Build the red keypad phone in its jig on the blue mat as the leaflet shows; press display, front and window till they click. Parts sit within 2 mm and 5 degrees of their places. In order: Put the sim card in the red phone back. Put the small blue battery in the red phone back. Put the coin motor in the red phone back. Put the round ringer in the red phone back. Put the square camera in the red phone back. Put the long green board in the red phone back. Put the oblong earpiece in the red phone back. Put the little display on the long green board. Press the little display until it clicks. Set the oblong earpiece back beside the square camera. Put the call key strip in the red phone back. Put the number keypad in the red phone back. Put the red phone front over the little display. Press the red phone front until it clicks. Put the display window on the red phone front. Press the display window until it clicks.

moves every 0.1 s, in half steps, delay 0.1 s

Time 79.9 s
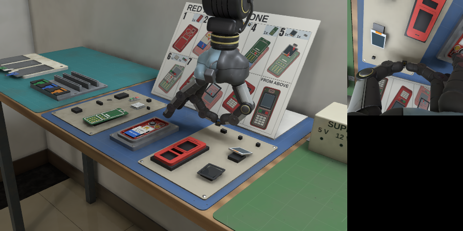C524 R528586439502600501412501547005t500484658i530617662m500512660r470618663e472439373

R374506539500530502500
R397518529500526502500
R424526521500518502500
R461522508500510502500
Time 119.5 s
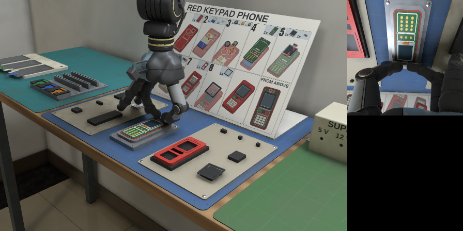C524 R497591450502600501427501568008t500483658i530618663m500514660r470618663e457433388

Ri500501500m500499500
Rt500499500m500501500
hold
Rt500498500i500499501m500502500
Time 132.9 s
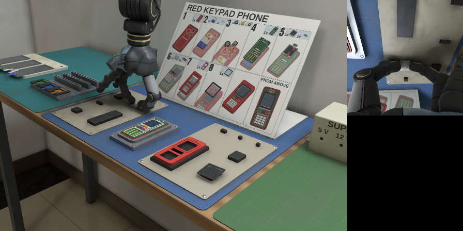C524 R479595480495600506426493567018t500478658i530625657m500519661r470625657e452443402

R500496502t500501499i500495504m500498499r500495504
R500488502r500497503
R498478502r500497502
R498472498500502500500i500498502
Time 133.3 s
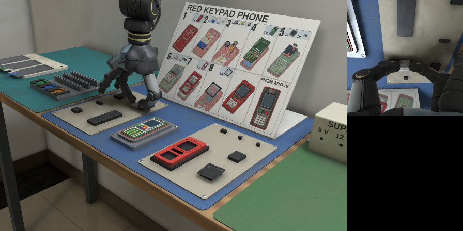C524 R480593480496600506426493567019t500477658i530620661m500519660r470620661e452442401

R499466482498518498500r500499501
R502464461498538498500
R501476439498560498500
R501492423496576501500
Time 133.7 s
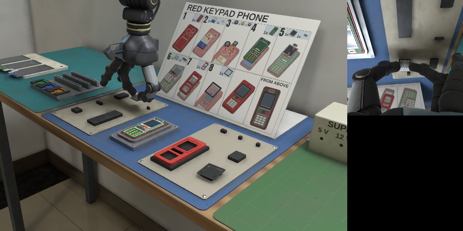C524 R480586476497600506436493576019t500477658i530618662m500519660r470619662e449435398

R500502415496584501500
R504502415498586498500
R503502413498586498500
R501502413498586500500
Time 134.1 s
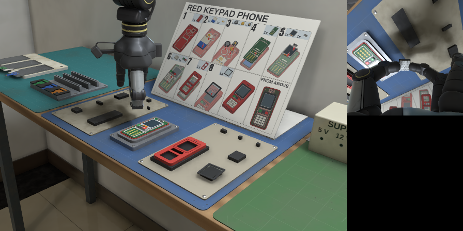C524 R481585459500600506488494599019t500477658i530618663m500519660r470618662e441426395

R502504415500586500500
R502508417500584498500
R502518431500570498500
R501528449498552500500
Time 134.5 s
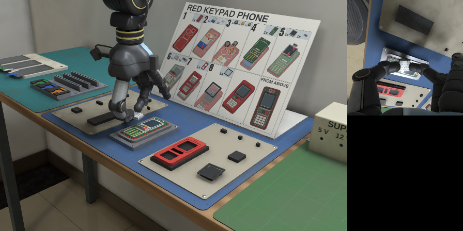C524 R482586441504600506548493587018t500477658i530618663m500519660r470618662e434419394

R500522472498528500500
hold
hold
hold
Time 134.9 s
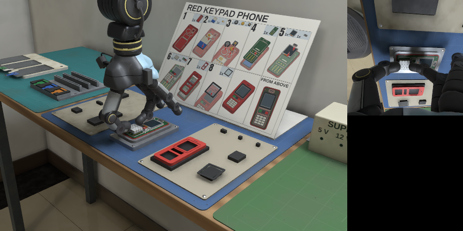C524 R482589434505600505568493573018t500477658i530618663m500519660r470618662e433419395

hold
hold
R498506502
R498508502
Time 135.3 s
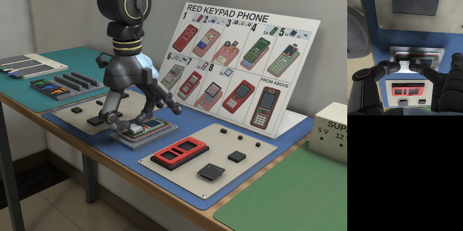C524 R482589434505600504568493573018t500477658i530618663m500519660r470618662e433420395

R496508503
R498508500
hold
hold
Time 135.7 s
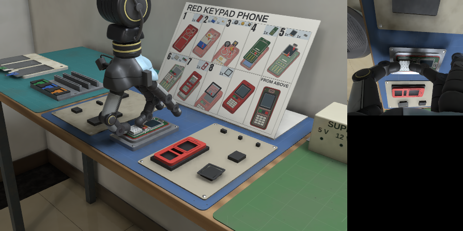C524 R482591434505600504568493573018t500477658i530618663m500519660r470618662e434420396

hold
hold
Rm500499500
Rt500501500
Rt500499500m500501500
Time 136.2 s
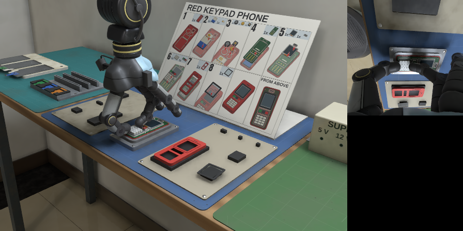C524 R482591434505600504568493573019t500477658i530618663m500519660r470618662e434420396

hold
Rt500498500
Rt500498500i500503498m500503500r500503498
Rt500499500i500505496m500503500r500504496
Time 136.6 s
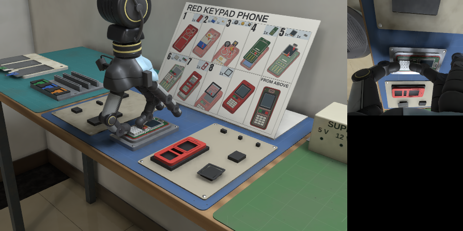C524 R482591434505600504568493573020t500476658i530618663m500520660r470618662e434420396

Ri500505496r500504496
Ri500503497r500504497
R498496502i500502498
R498490502i500502498
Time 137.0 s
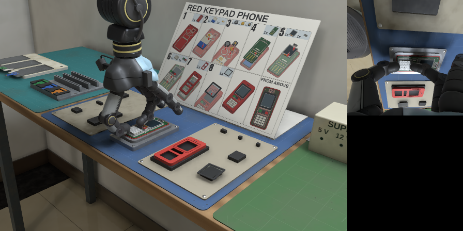C524 R482590434505600504568493573024t500475658i530622659m500522660r470624658e434420396

R498480500i500504496
R498476500
R498482500
R498494502i500504496
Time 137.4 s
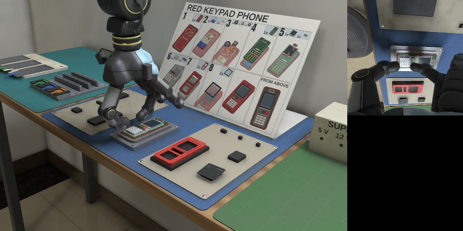C524 R482586434505600505568493573024t500475658i530622660m500522660r470624657e432418394

hold
R498502502
R500502500500502500500t500499500m500501500
R509500495500518500500t500496500m500505500
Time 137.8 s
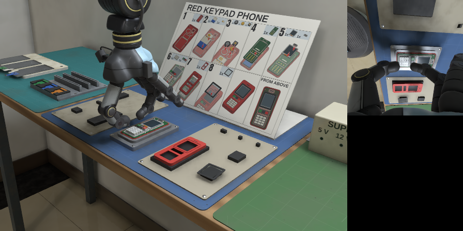C524 R482586434505600504568493573024t500475658i530622660m500522660r470624657e432417393

R520500487498538502500t500492500m500508500
R533500477498560502500t500489500m500511500
R544502471500576502500t500491501
R550502466500584502500t500495500
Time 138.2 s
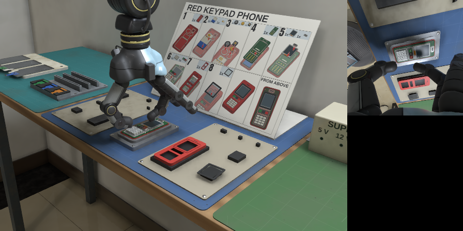C524 R487585430505600503587495548041t500467658i530622660m500531660r470624657e431418395

R552502466498584502500
R552502466498584502500t500499500
R550502468498584500500
R550502468500584500500
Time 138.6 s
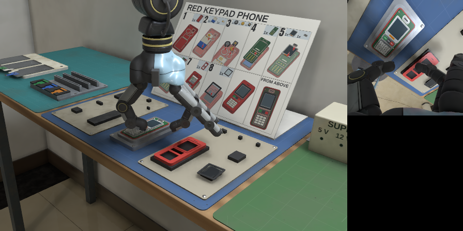C524 R498585423503600500599497489048t500464658i530622660m500534660r470624657e432421398

R548504469500582498500
R542514472498570498500
R533524479498554498500
R517522489498530500500
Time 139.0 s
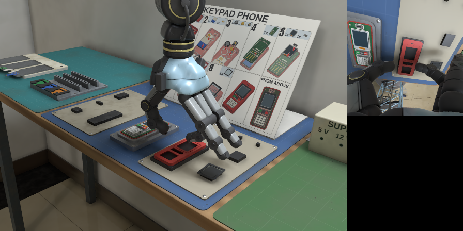C524 R508587417503600498579497439048t500463658i530622660m500535660r470624657e433426402

R505510495500512498500
hold
hold
hold
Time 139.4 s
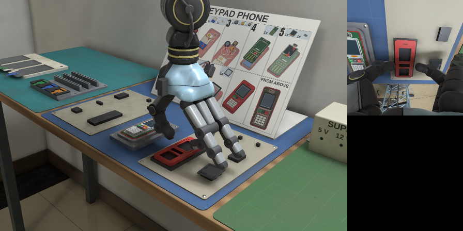C524 R509589415503600498573496432048t500463658i530622660m500535660r470624657e434429404

hold
R498510500
R496520499498498500500
R496524499
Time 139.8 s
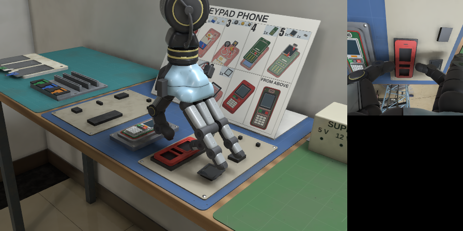C524 R509590415503600498573496432048t500463658i530622660m500535660r470624657e434429404

R498520500
R498512500
hold
hold
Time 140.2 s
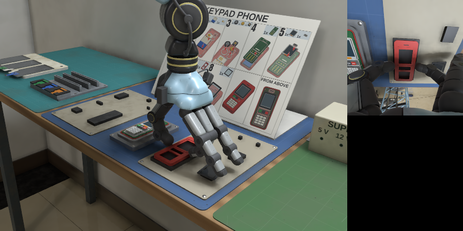C524 R509593415503600497574496433048t500463658i530622660m500535660r470624657e435432406

hold
R498502502t500503500i500503497m500497500
Rt500504500m500495500
Rt500504500
Rt500498501m500499500
Rt500499500i500502498m500498499r500498502
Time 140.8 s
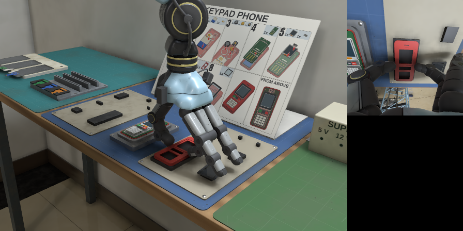C524 R509593415503600497574496433043t500466658i530621660m500532661r470624657e435432406

Ri500501499r500496503
R498498500t500502499i500500499m500496499
R498492500i500500499r500497502
R491480509i500501499r500496503
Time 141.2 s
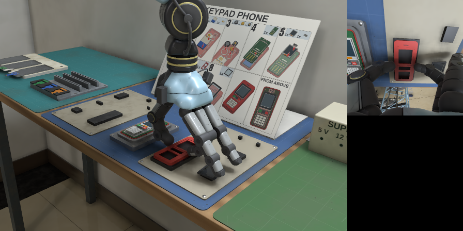C524 R509592415503600497574496433043t500465658i530618663m500531660r470620661e435431405

R477466526r500496503
R460464546
R445476565r500498502
R436492574
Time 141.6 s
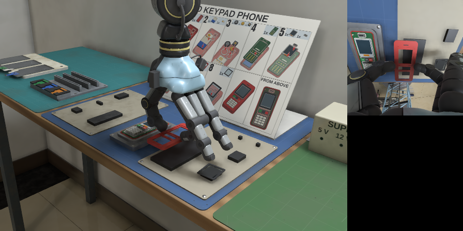C524 R504586421503600498574496432043t500465658i530616665m500531660r470617663e429428406

R435500578
R439506570
R452518556
R469520537
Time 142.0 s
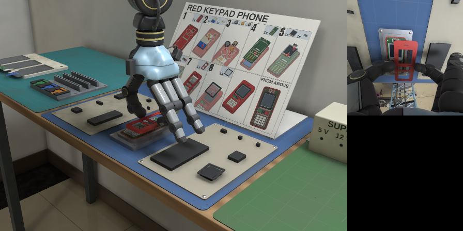C524 R491586436503600497574496433043t500465658i530616665m500531660r470616664e418428412

R486512518
hold
R498502498
hold
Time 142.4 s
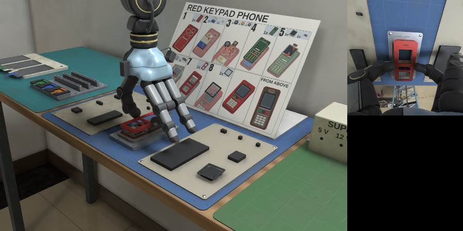C524 R489588440503600497574496433043t500465658i530616665m500531660r470616664e415430415

R496504501502500500500
R498508502502500502500
R498514500
R498516502
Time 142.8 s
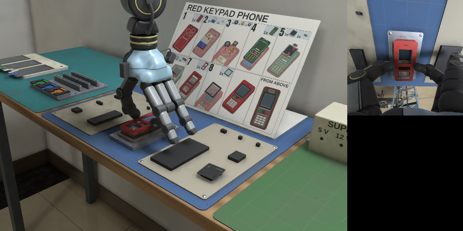C524 R489589440502600498574497433043t500465658i530616665m500531660r470616664e416430414

R498512500
R498506500
hold
hold
Ri500503498m500497499
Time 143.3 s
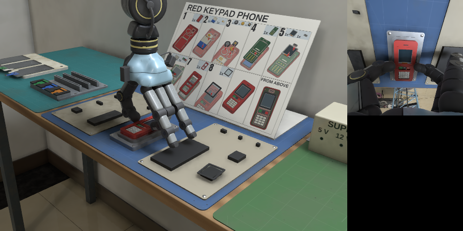C524 R488590440502600498574497433043t500464658i530616665m500531660r470616664e418431415

Rt500501500i500501499m500499500
Rt500500501i500499500m500501500
Ri500499501
Rt500499501i500497502m500502500
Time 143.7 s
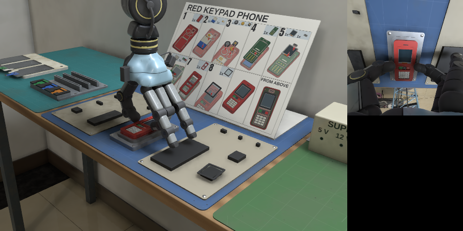C524 R488590439502600498574497433043t500464659i530616664m500531660r470616664e418431415

R498502502t500499502i500497503m500502500
Rt500498503i500499500m500502500
hold
Ri500504497
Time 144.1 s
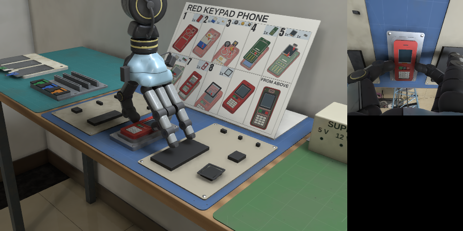C524 R489591440502600498574497433047t500463661i530613667m500533661r470616664e418431415

Ri500504498m500501500r500501499
Rt500500499i500505497m500502502r500505496
R498496500t500500498i500506495r500507495
R498490500i500505496m500502501
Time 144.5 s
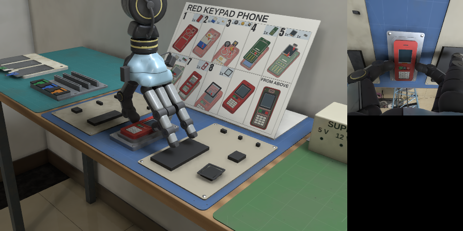C524 R488590440502600498574497433049t500462662i530618663m500535662r470618662e418431415

R498480500i500504496r500503497e505490491
R498478500i500502498r500502498e503490490
R498484502i500502498r500504496
hold
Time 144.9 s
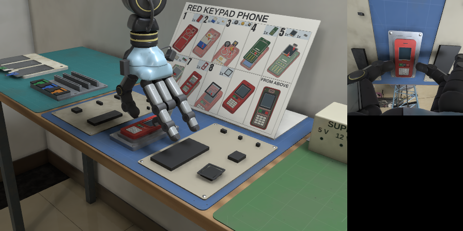C524 R488586439502600498574497432051t500462660i530623658m500536662r470620661e416429414

hold
Ri500501499
Rt500502498m500498498r500504496
R496502501502500502500t500505498m500495498
R498504500504500501500
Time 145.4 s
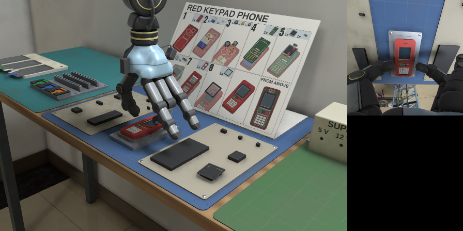C524 R489586439502600498574497433050t500463660i530624657m500536662r470621660e415429414

R500506498m500496499r500504496
Rm500495500
R496506503500500502500m500495500
R496506503t500504500m500495500
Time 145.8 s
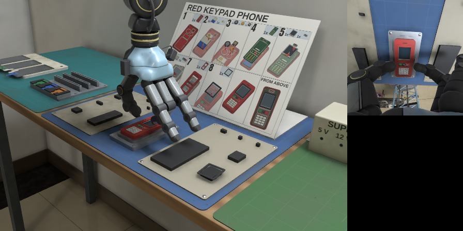C524 R489587439501600500574499432040t500467658i530624657m500530660r470620661e417428412

R498506500t500506500m500495500
R498506500m500495500
Rt500504500m500495500
R498506502t500503500m500495500
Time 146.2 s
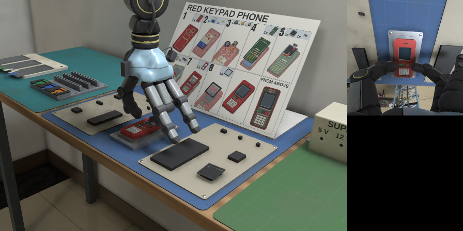C524 R488587439500600500574500432030t500471658i530624657m500524660r470620661e418429412

Rt500503500m500495500
R498506500t500504500m500495500
R498504500t500504499m500495500
R498506500t500505499m500495500
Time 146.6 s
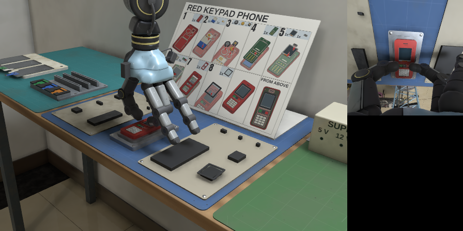C524 R488588439500600500574500432020t500475658i530624657m500518660r470620661e418429413

Rt500504499m500495500
R498506502t500504500m500495500
Rt500504500m500495500
R498506500t500504500m500495500
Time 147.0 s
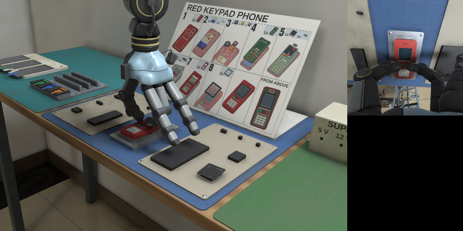C524 R488589439500600500574500432010t500479658i530624657m500512660r470620661e418430413

R498508500t500505500m500496500
R498510500t500505500m500497500
R498514502t500505500
R498522500t500505500
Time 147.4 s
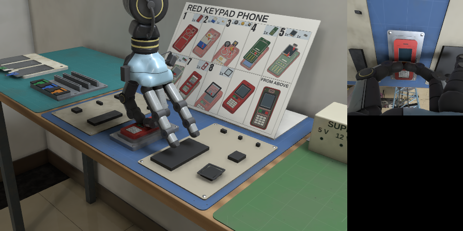C524 R488590439500600500574500432000t500484658i530624657m500507660r470620661e419430413

R500532500
R500540498t500504501
R498540498t500503501
hold
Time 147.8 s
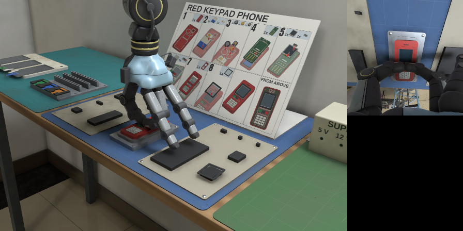C524 R488591440501600501574500432000t500487656i530624657m500507658r470620661e420431414

hold
R499532496
R499512496
R499488496t500504498i500497503m500491496r500503497
R500460498t500514492i500493506m500479485r500499500
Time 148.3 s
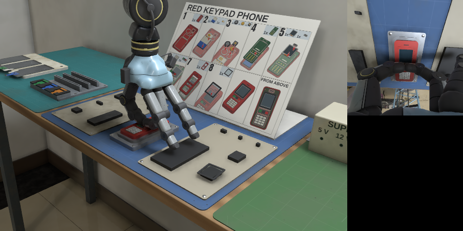C524 R488591440500600501574501432000t500488656i530624657m500507658r470620661e420431413

R498440500t500521485i500493506m500468474r500496503
R496454503i500492506m500470476r500495504
R494484503t500519487i500492506r500496503
R496502503t500519487i500492506r500497502
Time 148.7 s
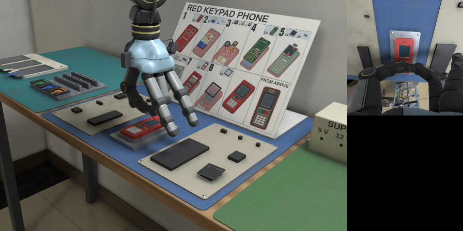C524 R489582439501600501574500432000t500490655i530617663m500506657r470612667e416425410

Ri500492505
R503502495t500519488i500493504m500470477
R519506479500498500500t500509493i500501500m500482486r500505496
R538512456t500492501i500512492m500506498r500514489
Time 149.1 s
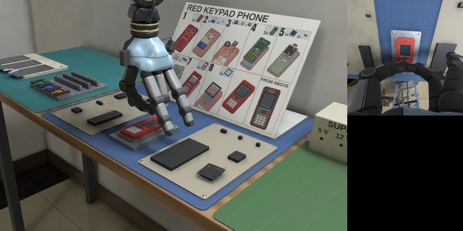C524 R488582439501600500574500432000t500490655i530607670m500506658r470606671e416425410

R558516429500496500500t500478502i500515489m500524502
R574518410498494500500t500477503i500512490m500526503
R581516401498492500500i500508493r500508494
R582512399500492500500t500492501m500508501
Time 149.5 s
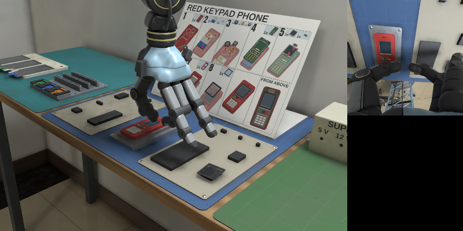C524 R500584426501600500576500435025t500474657i530620662m500523659r470614666e426426406

R582508399500494500500
R579510404500494500500i500503497r500505496
R565520420t500501500r500505495
R548528440500496498500t500501500
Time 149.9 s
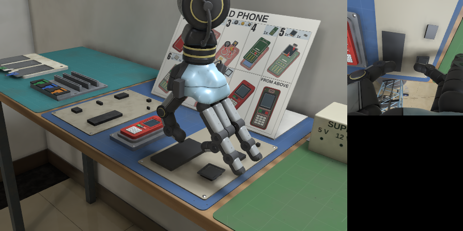C524 R517586405500600500579500439041t500466658i530623659m500531660r470620661e442427396

R526522468i500503497m500499500r500505496
Rt500501500
R498502502r500505496
Ri500504496r500504496
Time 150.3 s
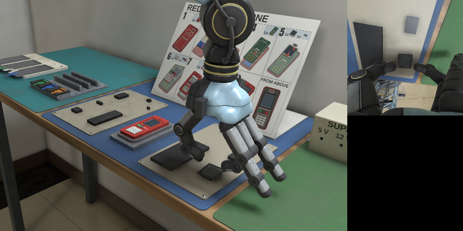C524 R524590396500600500580500440040t500467658i530622659m500530660r470622660e449429392

R498502502r500502498
hold
R500506500
R498516500
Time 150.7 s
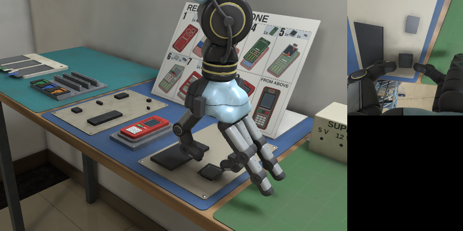C524 R524590396501600500580499440039t500468658i530622659m500530660r470625657e449429392

R498522500
R498522500
R498516500
hold
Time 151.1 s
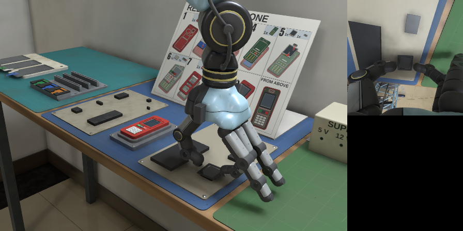C524 R524593396501600500580499440039t500468658i530622659m500530660r470625657e451431392

hold
hold
hold
Rt500502500i500503498m500499500
Rt500505500m500495500
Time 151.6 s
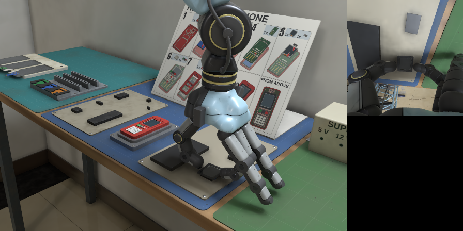C524 R524594396501600500580499440039t500468658i530622659m500530660r470625657e451432392

hold
Rt500504500m500495500
Rt500503500m500495500
Rt500498500m500499500
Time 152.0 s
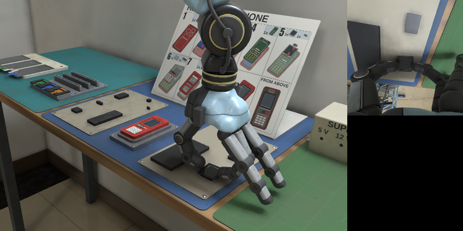C524 R524594396501600500580499440029t500472658i530624657m500525660r470625657e451432392

Rt500499499i500497503m500499499r500497503
R498496502i500495505r500494505
R498488502t500501500i500493506m500498500
R498478500i500497502
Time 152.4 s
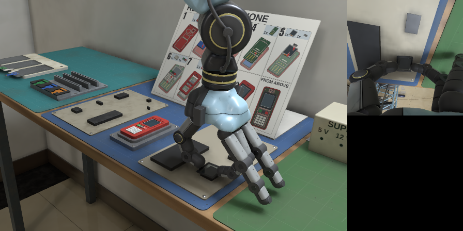C524 R524593396501600500580499440029t500471658i530622660m500524659r470621660e451432392

R497472505r500496503
R481468525500502500500t500502499i500503497
R463468552m500498499
R443480583498504500500i500505496
